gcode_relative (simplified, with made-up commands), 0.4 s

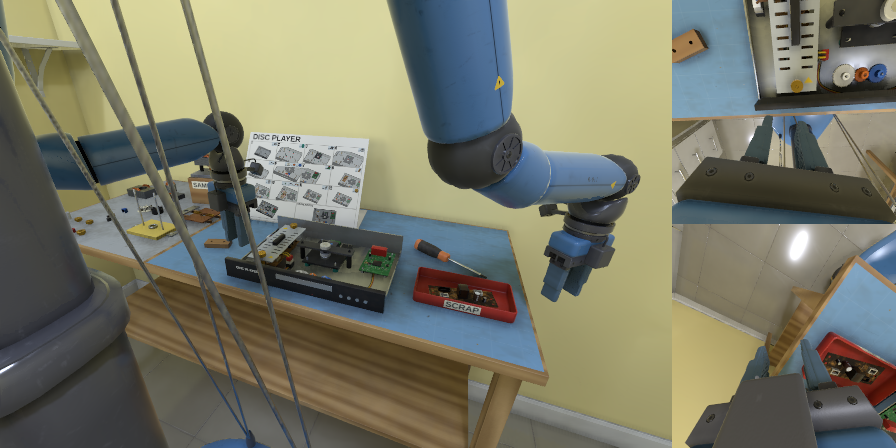R 405 -546 72, 0 0 -100, -62 78 0, 46. L 290 105 120, 0 0 -100, -24 -97 0, 32. Base. Camera -198 -301 436, 85 31 -43, 35 -94 1

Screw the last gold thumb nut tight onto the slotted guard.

T2 G91 G1 X-14.0 Y7.9 Z9.1
